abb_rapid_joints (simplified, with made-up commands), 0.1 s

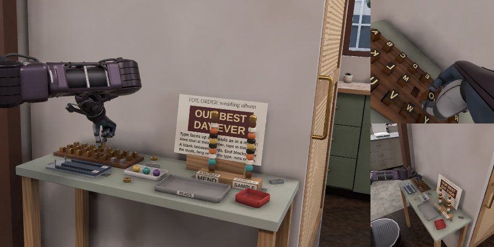R joints 92 29 -111 94 -129 59 -97, 581 -63 63, 0 0 -100, 100 1 0, 4, tips 13 28 104, 15 53 105, 5 37 55, -8 33 50, -18 33 45. Torso joints 641. Base. Camera -624 -905 462, 89 39 -21, 41 -91 5
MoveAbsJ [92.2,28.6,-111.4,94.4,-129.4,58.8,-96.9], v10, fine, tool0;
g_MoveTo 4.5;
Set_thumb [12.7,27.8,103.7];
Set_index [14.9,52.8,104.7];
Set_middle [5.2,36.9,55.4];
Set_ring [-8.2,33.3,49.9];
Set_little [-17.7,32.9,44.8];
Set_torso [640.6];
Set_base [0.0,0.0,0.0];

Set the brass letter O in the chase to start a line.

MoveAbsJ [93.8,37.1,-112.3,108.7,-133.4,62.6,-92.6], v600, fine, tool0;
g_MoveTo 0.0;
Set_thumb [14.5,42.6,98.2];
Set_index [16.1,37.5,99.0];
Set_middle [5.2,36.9,54.2];
Set_ring [-8.2,33.4,49.2];
Set_little [-17.4,32.8,44.1];
